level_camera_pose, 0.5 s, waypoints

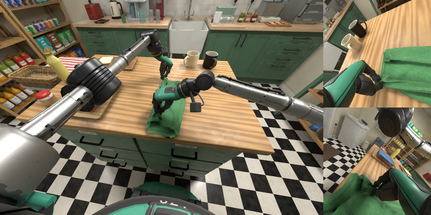R -18 361 294, -24 97 4, -95 -24 20, 0, tips 16 40 125, 23 53 126, 2 49 126, -12 47 122, -28 49 109. L 8 368 559, -18 98 -11, -83 -21 -51, 0, tips 16 -36 125, 21 -50 126, 8 -49 126, -12 -47 122, -27 -49 109. Base. Head 9 43. Camera 1307, -1 76 65, 100 2 0
R496590323476597504405476520000t500500500i500500500m500500500r500500500l500500500 L502592390482598489417479449000t500500500i500500500m500500500r500500500l500500500 B500500500 E500500

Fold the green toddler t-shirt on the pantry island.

R492590324479598503404478519000t504537481i496479490m503488493l500501500 L497592391491599494418489444000t503464482i498521490m497511494
